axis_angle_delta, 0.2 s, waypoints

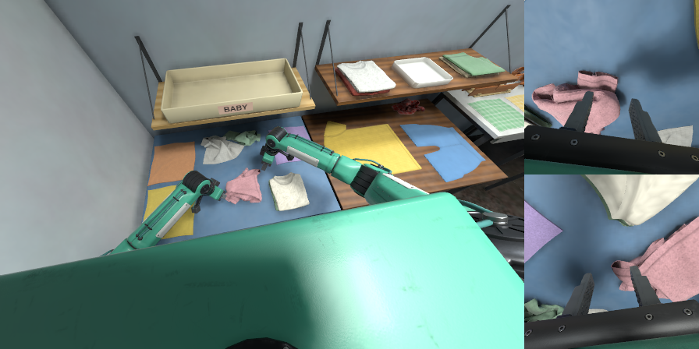R 604 -121 99, 7 19 -98, -88 47 3, 50. L 482 124 97, 20 -19 -96, 65 76 -1, 50. Base. Camera 121 -12 846, 49 -9 -87, -18 -98 0

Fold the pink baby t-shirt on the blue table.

right position: 0.4 1.4 -0.5; rotation: 0.02 -0.27 0.96 7.3
left position: -0.5 -0.3 -0.9; rotation: -0.07 -0.33 -0.94 4.3
base: 0.0 0.0 0.0
